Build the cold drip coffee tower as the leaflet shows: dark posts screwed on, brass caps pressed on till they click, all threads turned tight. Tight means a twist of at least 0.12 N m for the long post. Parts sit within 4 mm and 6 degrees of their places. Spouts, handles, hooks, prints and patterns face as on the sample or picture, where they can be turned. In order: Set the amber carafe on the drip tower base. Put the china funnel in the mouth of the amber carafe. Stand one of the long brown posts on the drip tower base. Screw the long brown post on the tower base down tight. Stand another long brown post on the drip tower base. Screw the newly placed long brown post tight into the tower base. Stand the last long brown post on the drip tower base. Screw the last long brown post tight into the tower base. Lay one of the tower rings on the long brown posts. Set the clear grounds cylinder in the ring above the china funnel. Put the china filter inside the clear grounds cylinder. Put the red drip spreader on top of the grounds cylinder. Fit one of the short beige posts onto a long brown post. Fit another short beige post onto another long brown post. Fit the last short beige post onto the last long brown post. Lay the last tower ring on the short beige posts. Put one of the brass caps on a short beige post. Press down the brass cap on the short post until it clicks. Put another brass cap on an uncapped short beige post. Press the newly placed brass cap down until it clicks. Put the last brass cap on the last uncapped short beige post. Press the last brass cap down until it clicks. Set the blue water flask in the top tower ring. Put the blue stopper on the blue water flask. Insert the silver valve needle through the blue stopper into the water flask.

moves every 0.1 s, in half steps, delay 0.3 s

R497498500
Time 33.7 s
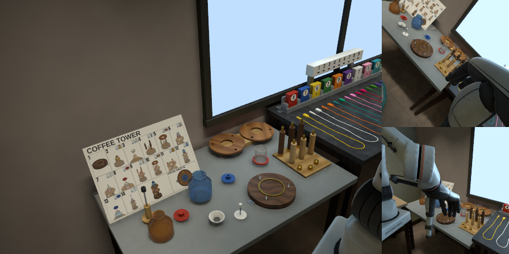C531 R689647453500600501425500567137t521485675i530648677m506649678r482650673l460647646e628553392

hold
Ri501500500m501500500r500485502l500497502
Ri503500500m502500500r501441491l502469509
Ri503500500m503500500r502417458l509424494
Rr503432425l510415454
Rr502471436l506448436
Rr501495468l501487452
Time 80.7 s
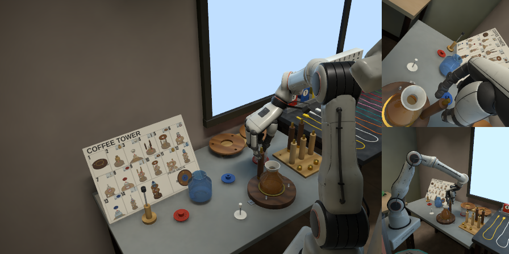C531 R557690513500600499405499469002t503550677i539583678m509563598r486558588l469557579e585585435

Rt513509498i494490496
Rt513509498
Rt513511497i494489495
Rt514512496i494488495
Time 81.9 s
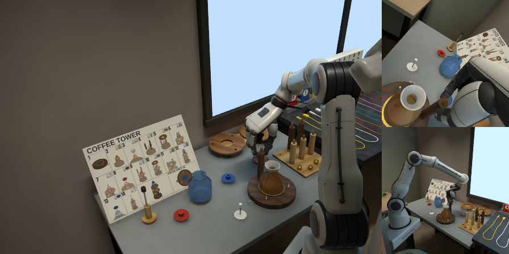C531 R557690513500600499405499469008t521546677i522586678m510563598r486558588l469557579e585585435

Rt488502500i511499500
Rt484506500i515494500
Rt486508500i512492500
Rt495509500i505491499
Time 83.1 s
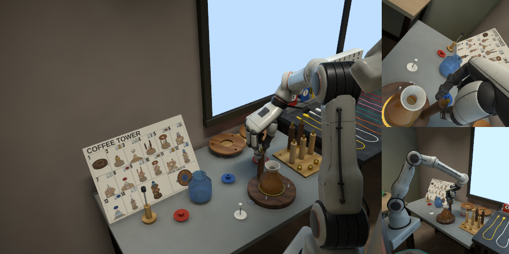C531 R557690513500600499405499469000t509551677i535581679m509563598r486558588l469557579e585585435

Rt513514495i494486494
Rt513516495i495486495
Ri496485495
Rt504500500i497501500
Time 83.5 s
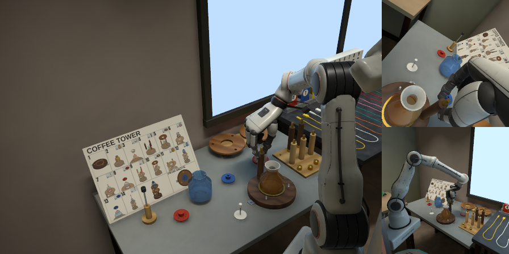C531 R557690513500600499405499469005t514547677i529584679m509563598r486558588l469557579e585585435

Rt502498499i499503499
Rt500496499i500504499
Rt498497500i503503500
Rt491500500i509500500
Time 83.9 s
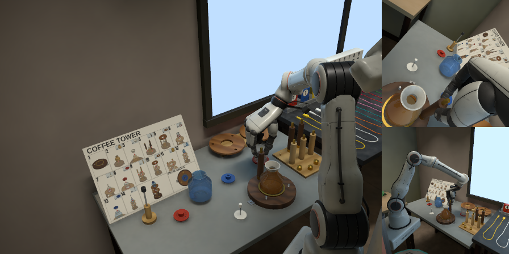C531 R557690513500600499405499469009t521545677i522587679m510563598r486558588l469557579e585585435

Rt485504500i514496500
Rt485508500i514493500
Rt491509500i508492500
Rt502511499i500490498
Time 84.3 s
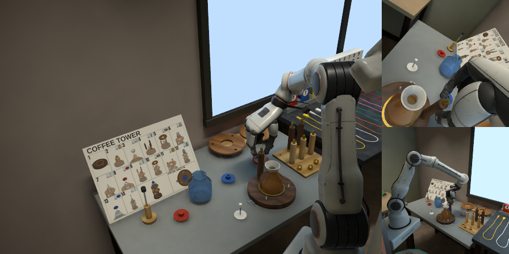C531 R557690513500600499405499469013t515542677i529590678m510563598r486558588l469557579e585585435

Rt510514498i494486496
Rt512514498i493485496
Rt513509499i494489497
hold
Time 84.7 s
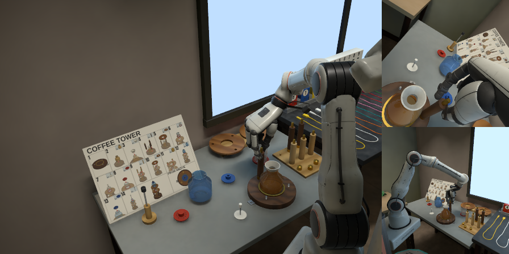C531 R557690513500600499405499469000t505553677i539580678m509563598r486558588l469557579e585585435

Rt513509498i494490496
Rt513510497i493489495
Rt514512496i493488495
Rt514514495i494487494
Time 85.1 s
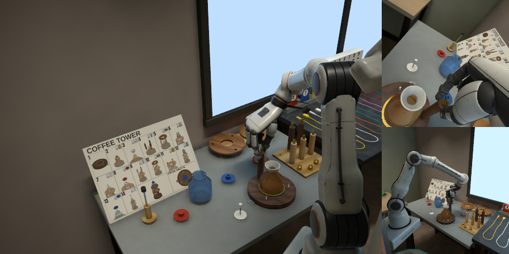C531 R557690513500600499405499469000t509551677i536581679m509563598r486558588l469557579e585585435

R501500499i495486494
Rt511517494i496485494
Rt510517494i499484495
Rt502499499i498502500
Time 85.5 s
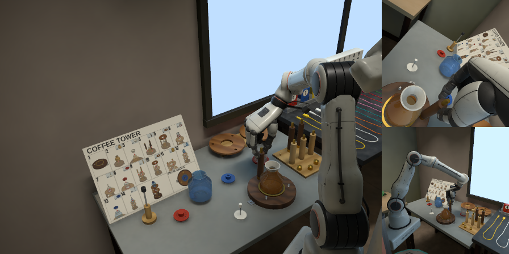C531 R557690513500600499405499469007t516547677i527585679m509563598r486558588l469557579e585585435

Rt501496500i500505500
Rt499496500i501504500
Rt494498500i506502500
Rt487502500i512498500
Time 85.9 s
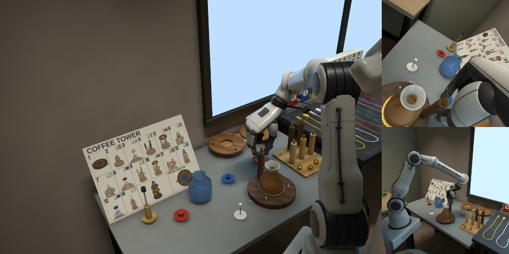C531 R557690513500600499405499469010t521545677i522588679m510563598r486558588l469557579e585585435

Rt484507500i515494500
Rt488509500i511492500
Rt497510499i503491499
Rt507513499i496487497
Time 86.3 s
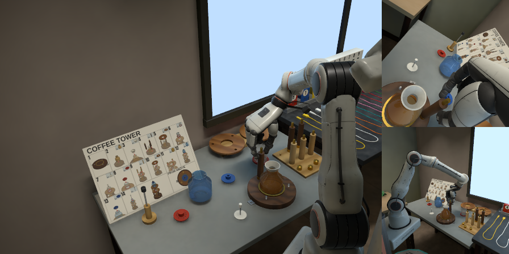C531 R557690513500600499405499469012t512543677i532589679m509563598r486558588l469557579e585585435

Rt512514498i493485496
Rt513509499i494489496
Rt512508499
Rt513508498i495489495
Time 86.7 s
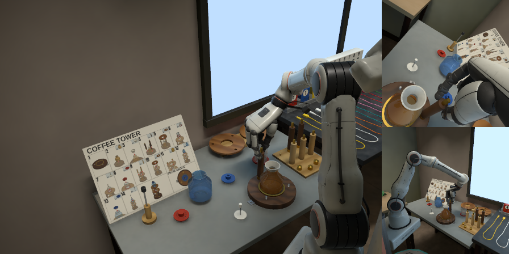C531 R557690513500600499405499469000t506554677i538580678m509563598r486558588l469557579e585585435

R501500499t513510497i494489495
Rt514511496i493488495
Rt514512496i493487495
Rt513514495i494486494
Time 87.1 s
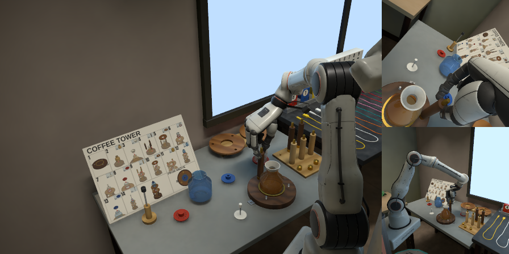C531 R557690513500600499405499469000t510551677i535582679m509563598r486558588l469557579e585585435

Rt512516495i495485495
Rt511517495
Rt503500500i497501500
Rt501497500i499503500
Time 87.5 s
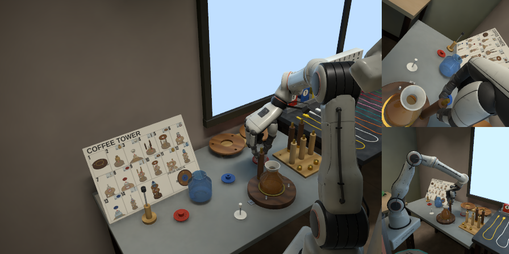C531 R557690513500600499405499469007t517546677i526585678m509563598r486558588l469557579e585585435

Rt500496499i500504499
Rt497497499i504503499
Rt490500500i510500500
Rt485505500i515495500
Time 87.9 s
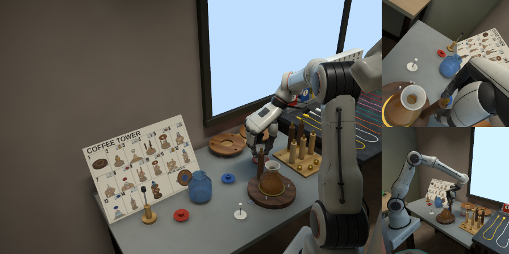C531 R557690513500600499405499469011t521544677i522589679m510563598r486558588l469557579e585585435

Rt485508500i513492500
Rt493509500i506491500
Rt503512499i498489498
Rt511515498i494486496
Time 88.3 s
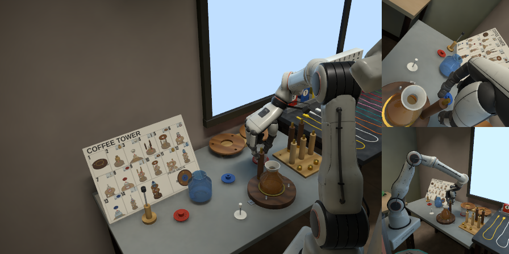C531 R557690513500600499405499469009t508545677i536587678m509563598r486558588l469557579e585585435

Rt512514498i493485496
Rt513508499i494489496
Rt513507499
Rt514508498i495489495
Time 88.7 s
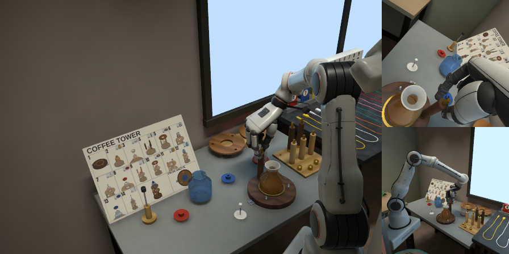C531 R557690513500600499405499469000t506554677i537580678m509563598r486558588l469557579e585585435

Rt514510497i494488495
Rt514512496i493488495
Rt513513495i493487494
Rt513515495
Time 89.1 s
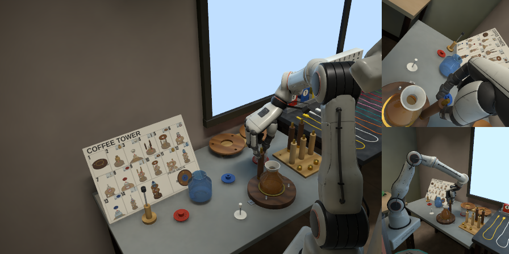C531 R557690513500600499405499469001t510550677i534582679m509563598r486558588l469557579e585585435

Ri497485495
Rt509517495
Rt502498499i498502500
Rt501495500i500505500
